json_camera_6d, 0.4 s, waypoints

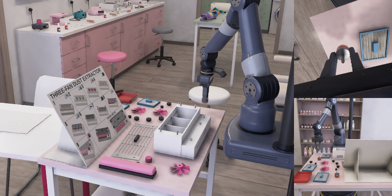R 290 -4 1814, -2 93 36, -34 33 -88, 30. Base. Camera 718, 2 -94 -35
{"arm": {"position": [0.290, -0.004, 1.814], "rotation": [0.939, 0.138, -0.316, -0.345, 0.333, -0.878], "gripper": 0.030}, "base": [0.000, 0.000, 0.000]}

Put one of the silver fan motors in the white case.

{"arm": {"position": [0.236, -0.026, 1.707], "rotation": [0.939, 0.137, -0.317, -0.345, 0.329, -0.879], "gripper": 0.022}, "base": [0.000, 0.000, 0.000]}
